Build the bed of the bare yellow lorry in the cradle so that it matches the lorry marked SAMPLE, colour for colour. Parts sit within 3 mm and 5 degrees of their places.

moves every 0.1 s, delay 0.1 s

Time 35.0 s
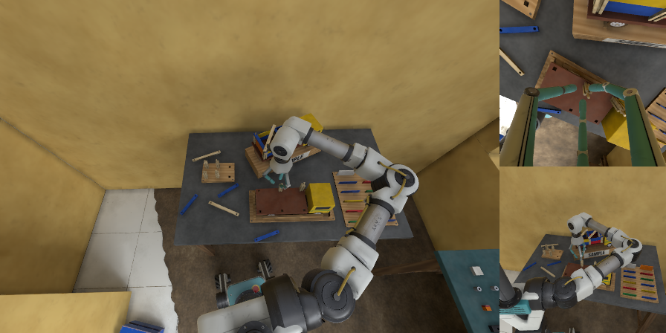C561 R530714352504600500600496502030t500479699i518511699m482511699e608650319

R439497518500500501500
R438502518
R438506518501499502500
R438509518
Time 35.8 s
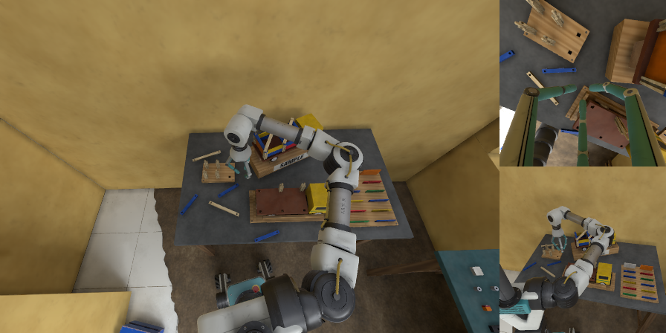C561 R490716364503600499600497503030t500479699i518511699m481511699e572649338

R441514518
R443516517
R451517514501500502500
R460517511
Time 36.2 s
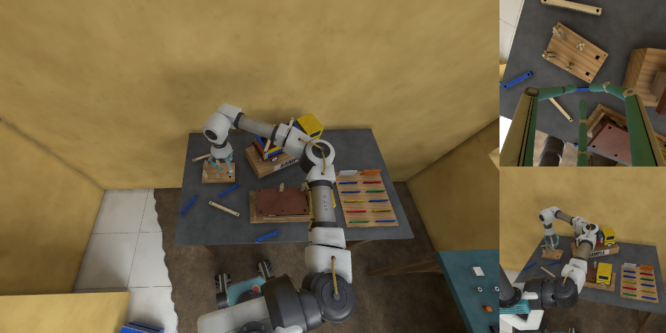C561 R470721371502600499600498503030t500479699i518511699m481511699e552651341

R474516507
R486513503
R495508501
hold
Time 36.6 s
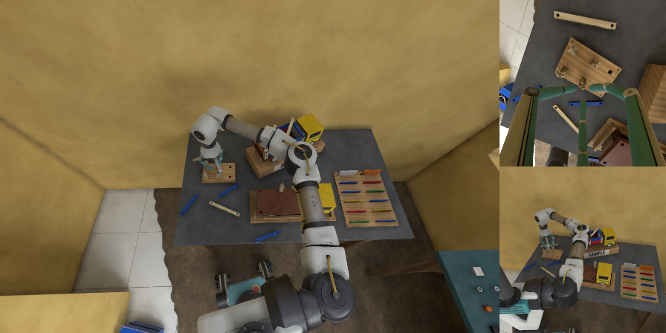C561 R460727374500600499600500502030t500479699i518511699m481511699e542654341

hold
hold
R499505498500499500500
R498512499
